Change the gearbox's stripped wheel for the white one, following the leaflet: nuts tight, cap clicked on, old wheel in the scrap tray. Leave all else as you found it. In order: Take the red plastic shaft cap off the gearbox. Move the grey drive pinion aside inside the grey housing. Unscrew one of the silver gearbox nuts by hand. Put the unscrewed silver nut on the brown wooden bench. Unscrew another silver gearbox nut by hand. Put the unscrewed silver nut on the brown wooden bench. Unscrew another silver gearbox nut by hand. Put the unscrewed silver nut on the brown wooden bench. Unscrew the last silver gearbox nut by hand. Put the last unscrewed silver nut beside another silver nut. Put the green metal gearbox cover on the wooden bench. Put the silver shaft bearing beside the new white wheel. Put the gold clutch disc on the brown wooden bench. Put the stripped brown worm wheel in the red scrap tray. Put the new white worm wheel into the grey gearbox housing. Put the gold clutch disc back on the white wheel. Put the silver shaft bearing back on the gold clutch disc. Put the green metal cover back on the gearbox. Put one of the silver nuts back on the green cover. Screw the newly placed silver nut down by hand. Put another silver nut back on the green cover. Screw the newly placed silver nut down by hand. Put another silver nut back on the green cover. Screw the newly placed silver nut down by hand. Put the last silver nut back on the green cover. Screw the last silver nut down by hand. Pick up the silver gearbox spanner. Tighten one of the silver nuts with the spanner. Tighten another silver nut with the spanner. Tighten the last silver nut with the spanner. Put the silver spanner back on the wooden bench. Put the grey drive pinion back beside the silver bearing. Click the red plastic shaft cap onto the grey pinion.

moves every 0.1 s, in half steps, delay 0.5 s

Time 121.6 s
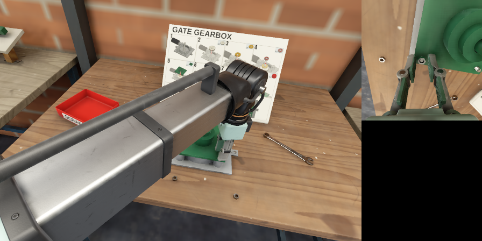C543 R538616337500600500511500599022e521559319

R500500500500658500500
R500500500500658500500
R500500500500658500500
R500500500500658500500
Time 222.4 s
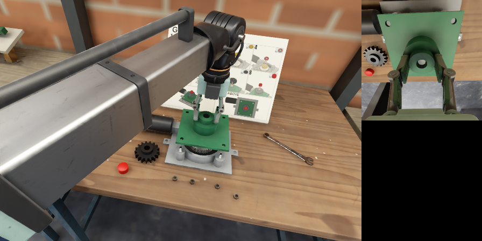C543 R526603354500600500599500486044e511547334

R500516500
R500510500
hold
hold
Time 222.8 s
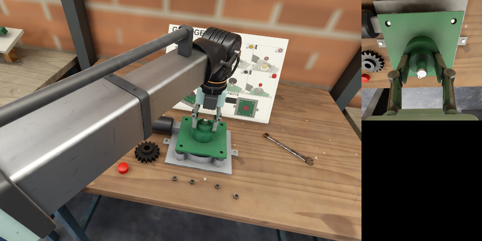C543 R526607354500600500599500486044e511551334

R500502500500500500514
hold
hold
R500502500
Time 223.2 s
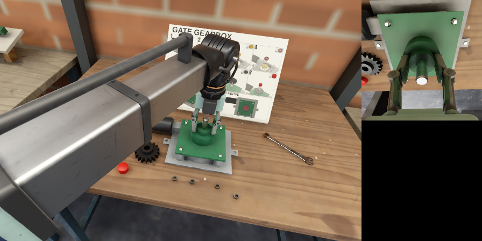C543 R526610354500600500599500486044e511553334

R500496500
R500474500
R500446500
R500424500
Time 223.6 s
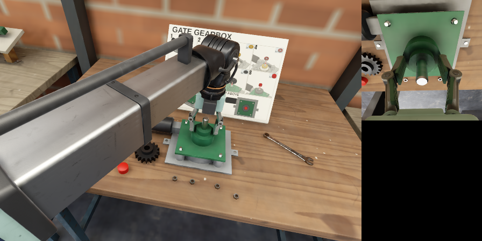C543 R526610354500600500599500486058e511553334

R501418497500498500465
R509434484500490500500
R518458463500478500500
R535490434500458500500
R548516408500440500500
